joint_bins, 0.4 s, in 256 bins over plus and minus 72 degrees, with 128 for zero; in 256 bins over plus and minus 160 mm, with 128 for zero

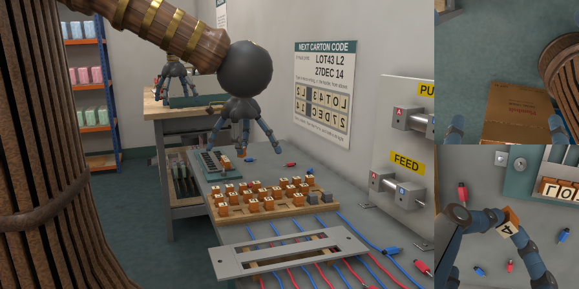R joints 4 59 -91 96 59 -92 25, 488 192 928, 0 -1 -100, 40 92 -1, 15, tips 0 -17 178, 119 0 176, 1 17 178, -124 0 173. L joints 107 119 -142 115 106 -34 143, 211 744 1022, 0 0 -100, 93 -38 0, 195, tips 0 110 179, 110 0 179, 0 -110 179, -110 0 179. Torso joints 475. Base. Camera 413 -862 1271, -1 96 -30, 100 -1 -5

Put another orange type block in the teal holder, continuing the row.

101 122 144 112 121 123 190 0 128 128 128 126 128 129 127 128 128 133 128 131 128 128 128 128 128 128 128 255 128 128 128 128 128 128 128 128 128 128 128 128 128 128 128 128
